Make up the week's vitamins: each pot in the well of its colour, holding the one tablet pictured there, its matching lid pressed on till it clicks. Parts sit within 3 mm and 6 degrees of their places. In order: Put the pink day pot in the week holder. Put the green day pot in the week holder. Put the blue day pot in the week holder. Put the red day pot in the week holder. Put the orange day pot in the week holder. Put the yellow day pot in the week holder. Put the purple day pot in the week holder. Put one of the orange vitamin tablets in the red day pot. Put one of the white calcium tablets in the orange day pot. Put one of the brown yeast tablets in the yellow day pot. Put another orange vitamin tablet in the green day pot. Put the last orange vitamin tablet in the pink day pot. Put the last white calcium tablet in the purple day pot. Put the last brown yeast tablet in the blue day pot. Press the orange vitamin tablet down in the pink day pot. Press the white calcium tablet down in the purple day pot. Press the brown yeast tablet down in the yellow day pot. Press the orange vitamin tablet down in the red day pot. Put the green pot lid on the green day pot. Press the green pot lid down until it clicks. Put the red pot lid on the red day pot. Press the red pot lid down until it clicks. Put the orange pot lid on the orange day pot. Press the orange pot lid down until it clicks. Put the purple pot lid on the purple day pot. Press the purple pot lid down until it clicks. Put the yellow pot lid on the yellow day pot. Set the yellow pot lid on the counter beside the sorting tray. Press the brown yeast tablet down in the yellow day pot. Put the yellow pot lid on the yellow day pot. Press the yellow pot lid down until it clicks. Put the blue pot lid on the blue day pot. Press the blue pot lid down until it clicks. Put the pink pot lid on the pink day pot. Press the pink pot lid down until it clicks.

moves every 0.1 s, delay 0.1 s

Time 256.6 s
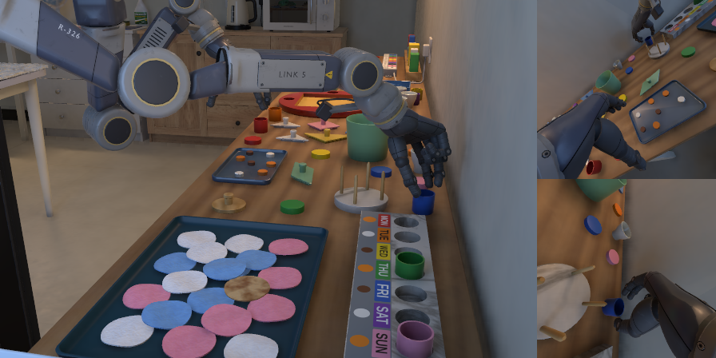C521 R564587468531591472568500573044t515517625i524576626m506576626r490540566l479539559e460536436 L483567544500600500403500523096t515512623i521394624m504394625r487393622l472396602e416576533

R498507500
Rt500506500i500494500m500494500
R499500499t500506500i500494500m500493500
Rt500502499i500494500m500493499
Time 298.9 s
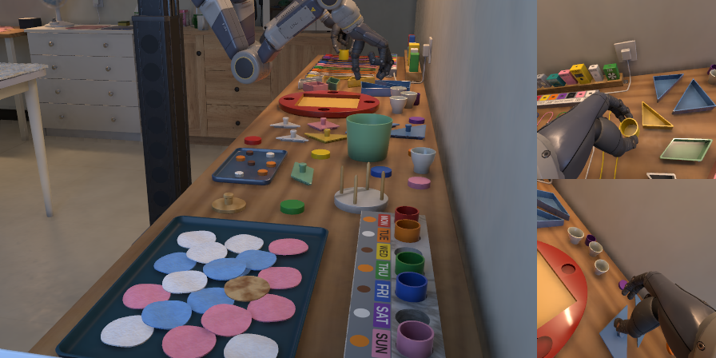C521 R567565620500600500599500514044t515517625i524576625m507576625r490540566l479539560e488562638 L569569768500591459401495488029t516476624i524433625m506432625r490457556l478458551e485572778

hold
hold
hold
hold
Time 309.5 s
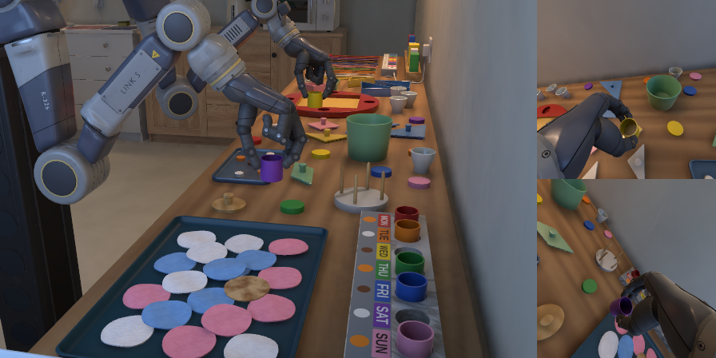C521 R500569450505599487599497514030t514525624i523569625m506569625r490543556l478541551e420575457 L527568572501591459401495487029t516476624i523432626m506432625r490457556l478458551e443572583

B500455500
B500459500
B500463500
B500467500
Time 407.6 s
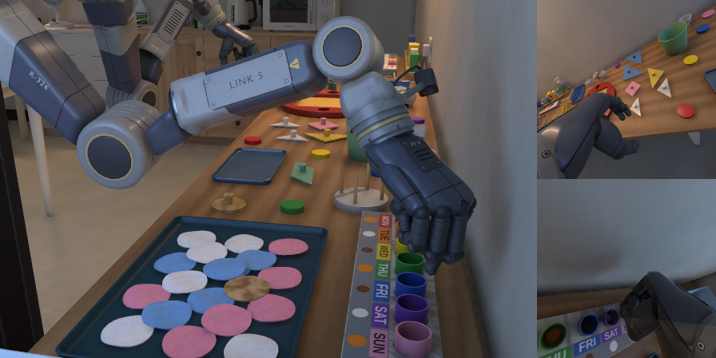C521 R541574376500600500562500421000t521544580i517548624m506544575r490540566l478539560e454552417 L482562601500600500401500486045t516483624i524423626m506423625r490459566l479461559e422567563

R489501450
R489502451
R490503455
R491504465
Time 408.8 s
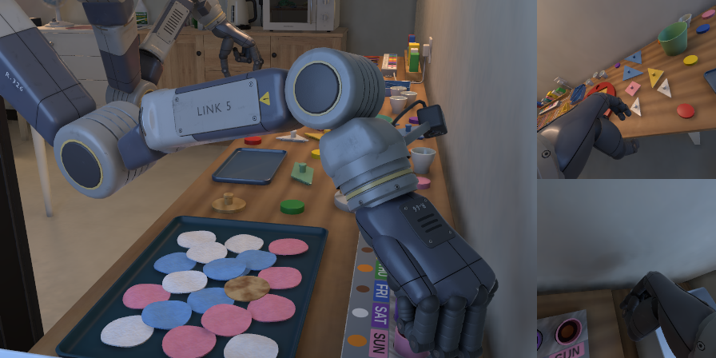C521 R534576346500600500562500421000t521544580i517548624m506544575r490540566l478539560e452549403 L482562601500600500401500486045t516483624i524423626m506423625r490459566l479461559e422567563

R504502527
R505509532
R504513527
R502513518
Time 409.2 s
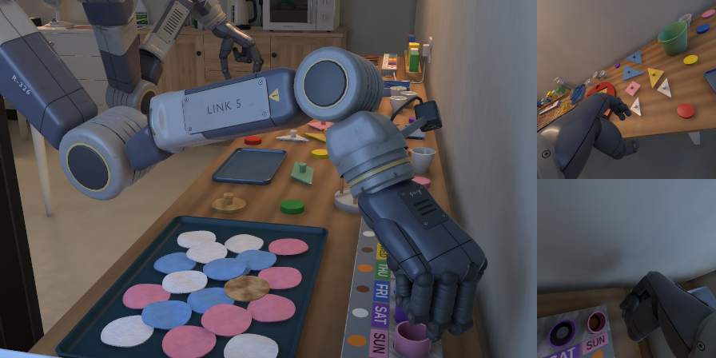C521 R536578356500600500562500421000t521544580i517548624m506544575r490540566l478539560e452551408 L482562601500600500401500486045t516483624i524423626m506423625r490459566l479461559e422567563

R501507509
hold
R499500500500500500500
hold
R499499501
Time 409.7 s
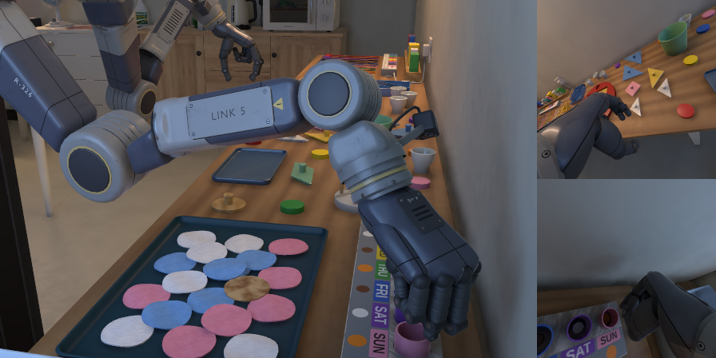C521 R537582361500600500562500421000t521544580i517548624m506544575r490540566l478539560e451553410 L482562601500600500401500486045t516483624i524423626m506423625r490459566l479461559e422567563

R500495506
R502491514
R505492525
R506495536
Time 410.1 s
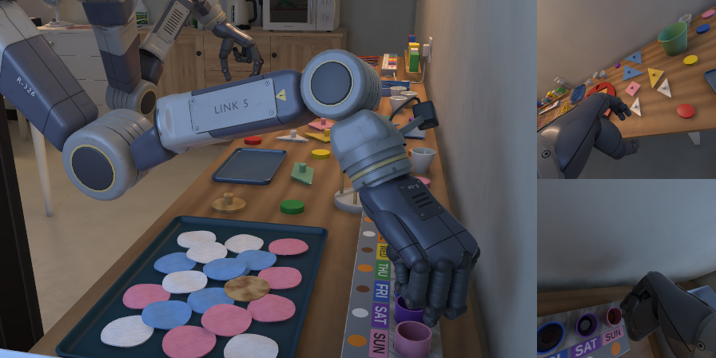C521 R538579366500600500562500421000t521544580i517548624m506544575r490540566l478539560e451553412 L482562601500600500401500486045t516483624i524423626m506423625r490459566l479461559e422567563

R507500540
R507503538
R505506529
R503507519
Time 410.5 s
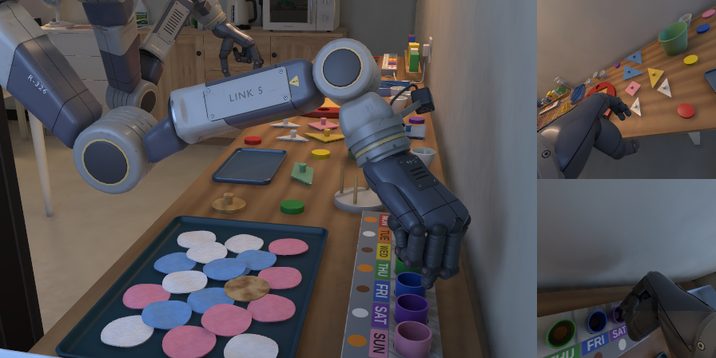C521 R542580383500600500562500421000t521544580i517548624m506544575r490540566l478539560e452554418 L482562601500600500401500486045t516483624i524423626m506423625r490459566l479461559e422567563

R501505509
R500501502
hold
hold
Rt500500502i500503501
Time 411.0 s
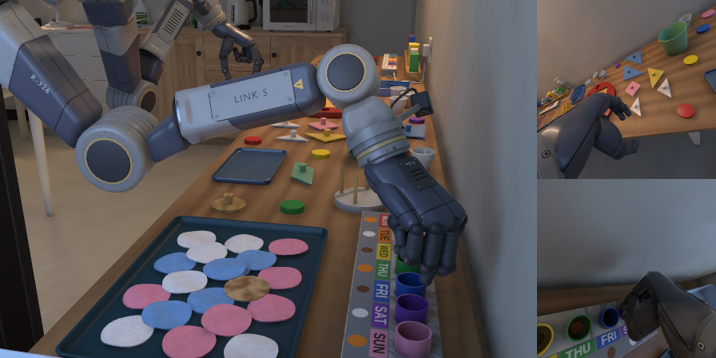C521 R543582387500600500562500421000t521544580i517548624m506544575r490540566l478539560e452554420 L482562601500600500401500486045t516483624i524423626m506423625r490459566l479461559e422567563

Rt499498517i499517504m500500511
Rt497481538i500536504m499512533
Rt495458540i503543501m499543546l501500500
Rt496449523i507536497m501557535
Ri506525495m502547514
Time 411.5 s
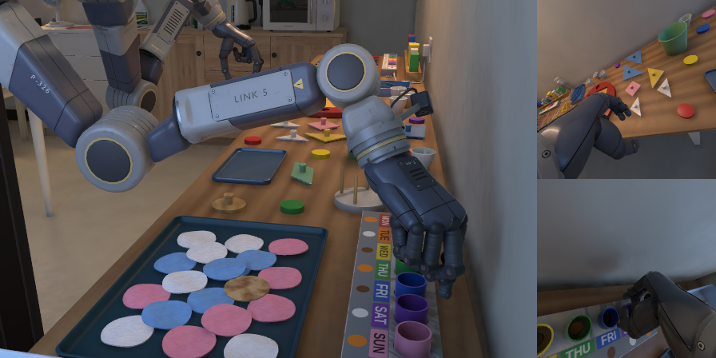C521 R543582387500600500562500421012t519535610i517574629m505549600r490540566l478539560e452554420 L482562601500600500401500486045t516483624i524423626m506423625r490459566l479461559e422567563

Rt499482498m501524502
hold
Ri501503499m500503500
hold
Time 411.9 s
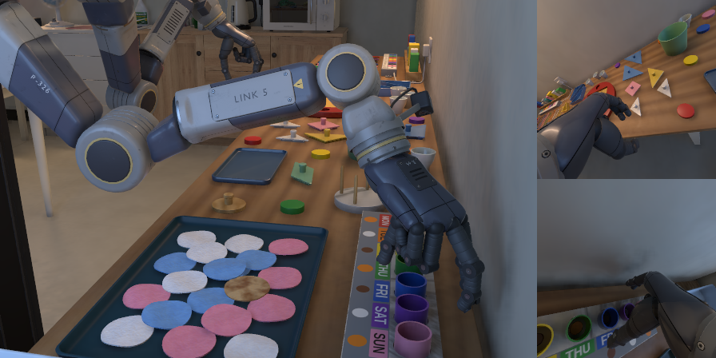C521 R543582387500600500562500421096t515488623i523604625m506606626r490540566l478539560e452554420 L482562601500600500401500486045t516483624i524423626m506423625r490459566l479461559e422567563

R496498505500498500500t500511501i500492500m500492499
R493495513500494500500i500488501m500488500
R489494524500491500500t500514500i500488500m500488500
R484495535500490500500t500512500i500489500m500488500
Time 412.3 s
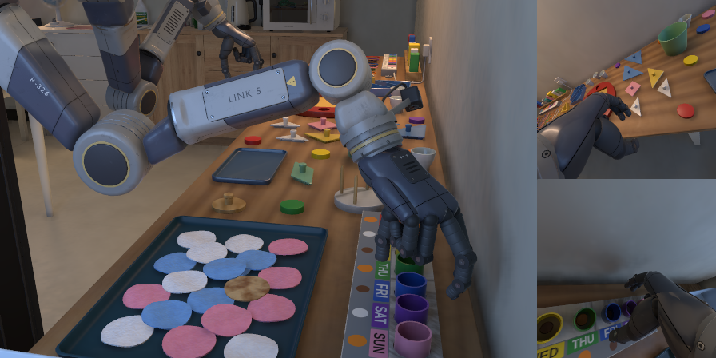C521 R541580391500600500566500425082t515499624i523594626m506597625r490540566l478539560e450555421 L482562601500600500401500486045t516483624i524423626m506423625r490459566l479461559e422567563

R481498543500490500500t500513500i500489500m500488500
R479499546500490500500t500507500i500490500m500488500
R479500547501490500500t500505500i500495500m500495500
R480501547501490500500t500501500i501500500m501500500
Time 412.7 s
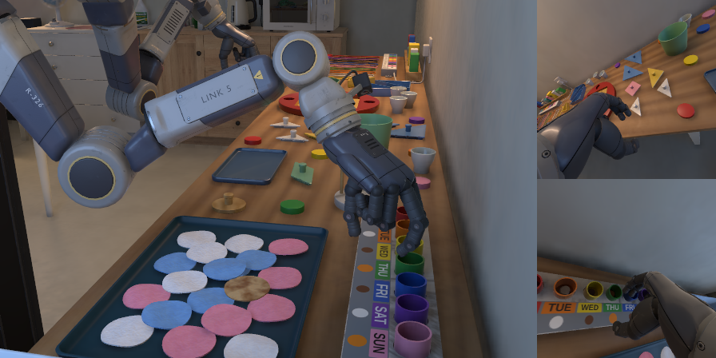C521 R533579411501600499577499437055t515511624i523581625m506582625r490540566l478539560e442562426 L482562601500600500401500486045t516483624i524423626m506423625r490459566l479461559e422567563

R480501547500490501500t500506500i500498500m500498500r500500499l501501499
R479502547500490501500t500501500i500499500m500498500r501500500l500501500
R479502547500490500500t500505500i500496500m500496500l500500499
R479502547501490500500t500499500i500500499m500499500r500500501l500500501
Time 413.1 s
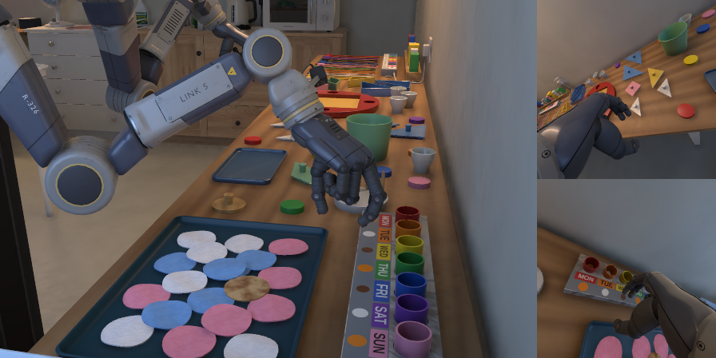C521 R524580432500600499586499449050t515515624i524580626m506580625r490540566l479539559e435567431 L482562601500600500401500486045t516483624i524423626m506423625r490459566l479461559e422567563

R479503547501490500500i500501500
R480504546500490500500m500501500
R480504546500490501500
R481504544501490501500
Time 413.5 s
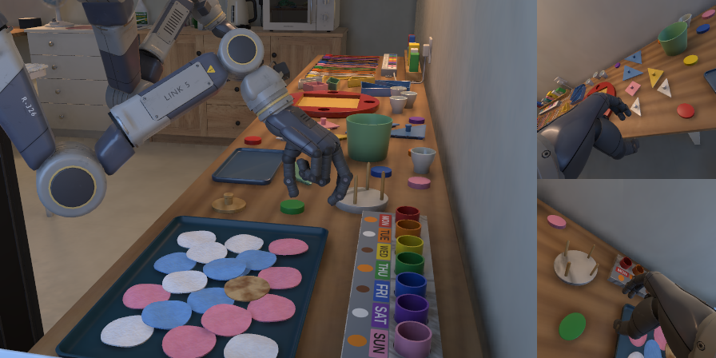C521 R516582453501600499593499463050t515514624i524580625m506580625r490540566l478539560e429569434 L482562601500600500401500486045t516483624i524423626m506423625r490459566l479461559e422567563

R483505538501490500500
R487505528500490500500
R492504517500493500500
hold
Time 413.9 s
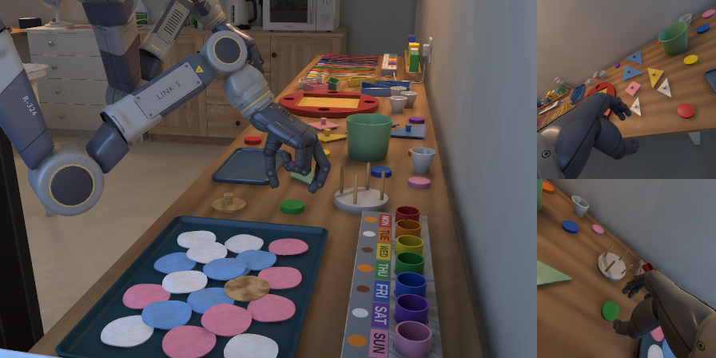C521 R510584468500600500597500476051t515514624i524580625m506580625r490540566l478539560e426570436 L482562601500600500401500486045t516483624i524423626m506423625r490459566l479461559e422567563

R499500500501499500500
hold
hold
hold
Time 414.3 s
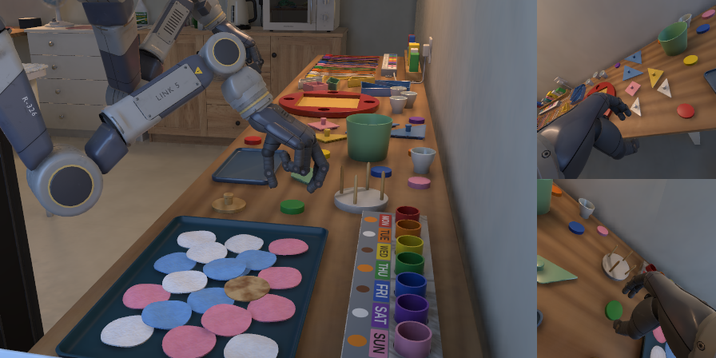C521 R509585470500600500598500479051t515514624i524580625m506580625r490540566l478539560e426570436 L482562601500600500401500486045t516483624i524423626m506423625r490459566l479461559e422567563

R499511499
R499522500
R498521500
R499514500t500504500i500496500m500496500
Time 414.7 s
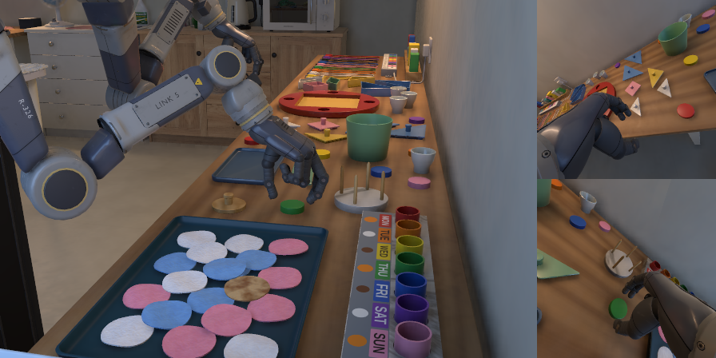C521 R509590470500600500598500479051t515514624i524580625m506580625r490540566l478539560e424571435 L482562601500600500401500486045t516483624i524423626m506423625r490459566l479461559e422567563

R499508499t500505500i500495500m500495500
R499503499t500505500i500495500m500495500
Rt500504500i500495500m500495500
Rt500504500i500495500m500495500
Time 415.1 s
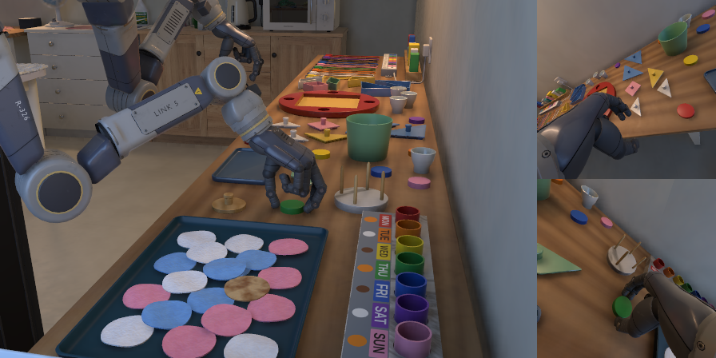C521 R509594470500600500598500479041t515519624i524575626m506574625r490540566l478539560e422572434 L482562601500600500401500486045t516483624i524423626m506423625r490459566l479461559e422567563

Rt500504500i500494500m500495500
R499499499t500499500i500494500m500500499
R500492497t500504499i500498499m500498499r500500499l500500499
R503483493t501511498i499497499m500496499r500500497l501500497
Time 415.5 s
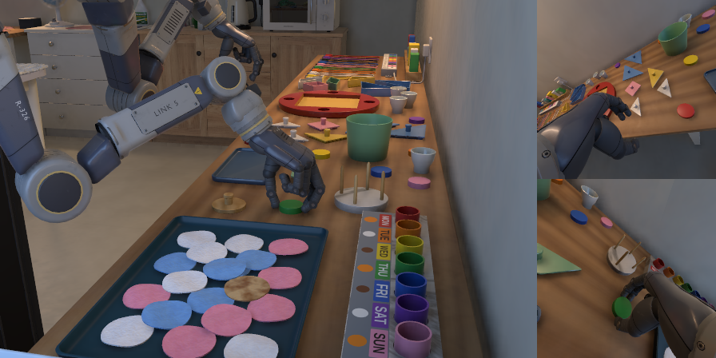C521 R509594470500600500598500479038t515518625i524570626m506572625r490540566l478539560e422572434 L482562601500600500401500486045t516483624i524423626m506423625r490459566l479461559e422567563

R510478482
R516478469r500500497l501501497
R521481460i499495499m500495499r500500497l501500497
R523484456r500500497l500500498
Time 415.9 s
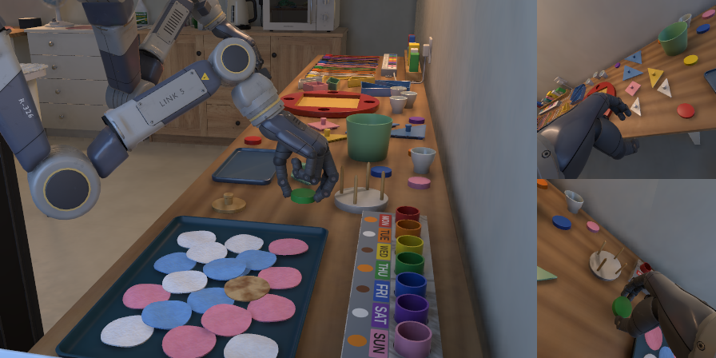C521 R515585460500600500598500479036t515521624i524572626m506571625r490540563l479540556e426570434 L482562601500600500401500486045t516483624i524423626m506423625r490459566l479461559e422567563

R524487454r500500497l500500498e514494496
R524490454t500511498i500494499m500494498r500500497l500500498
R524492454t500512498l500501498
R524493454t501513498i499493499m500493498r500501498l500501498
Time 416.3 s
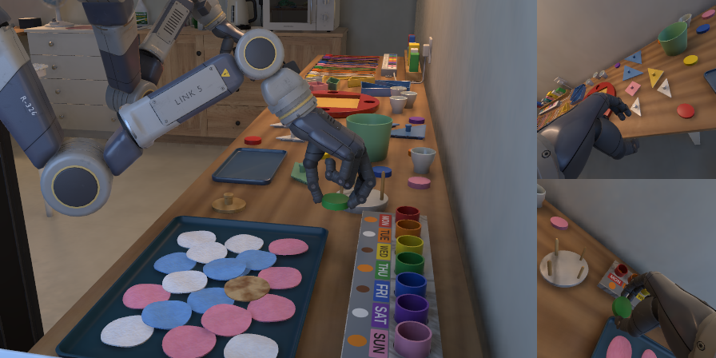C521 R526580440500600501598500479035t515521624i524571625m506571625r490540559l479540554e433568432 L482562601500600500401500486045t516483624i524423626m506423625r490459566l479461559e422567563

R524494454r500501498l500501498
R524496453
R524498455
R522501458r499501499l500501499
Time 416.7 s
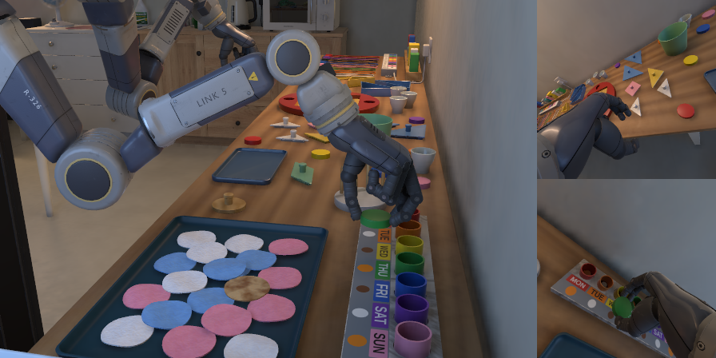C521 R537578419500600501598501479035t515521624i524571626m506571625r490541557l478541551e441563426 L482562601500600500401500486045t516483624i524423626m506423625r490459566l479461559e422567563

R516505467
R510507478
R505505489r500502499
hold
